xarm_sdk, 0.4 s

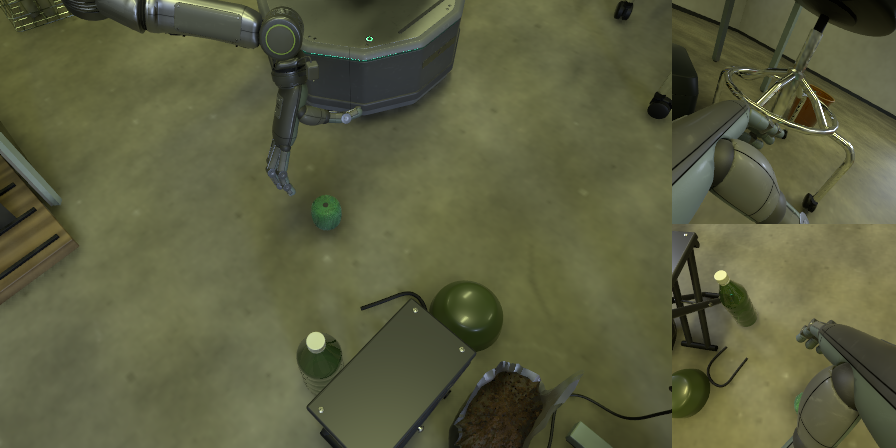R 414 -532 339, 51 38 -77, -11 -86 -50, 114, tips 18 -44 125, 25 154 125, 5 155 126, -15 155 122, -37 149 98. L 489 522 347, 65 -59 -48, -70 -71 -8, 114, tips 18 13 147, 25 -124 148, 5 -124 149, -15 -125 145, -33 -123 122. Camera 890 -942 1132, -39 34 -86, 71 70 -5
right.set_servo_cartesian([414.3, -531.7, 339.0, -146.8, -23.4, -21.9])
right.set_gripper_position(850)
right.move_thumb(18.1, -43.8, 125.1)
right.move_index(25.1, 154.4, 125.3)
right.move_middle(4.5, 155.1, 125.9)
right.move_ring(-15.1, 155.4, 121.6)
right.move_little(-36.7, 149.5, 98.3)
left.set_servo_cartesian([488.7, 522.1, 346.5, -170.6, -60.7, -53.1])
left.set_gripper_position(850)
left.move_thumb(17.9, 12.6, 147.0)
left.move_index(25.1, -124.1, 148.4)
left.move_middle(4.7, -124.5, 149.1)
left.move_ring(-14.9, -125.3, 144.7)
left.move_little(-33.4, -123.0, 122.4)

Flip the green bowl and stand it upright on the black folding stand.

right.set_servo_cartesian([444.2, -526.7, 331.2, -130.2, -16.7, -38.2])
right.move_thumb(18.3, -44.0, 125.0)
right.move_index(25.0, 154.4, 125.2)
right.move_middle(4.6, 155.1, 125.8)
right.move_ring(-15.0, 155.6, 121.5)
right.move_little(-36.3, 149.7, 98.2)
left.set_servo_cartesian([488.6, 522.2, 346.2, -170.5, -60.8, -53.2])
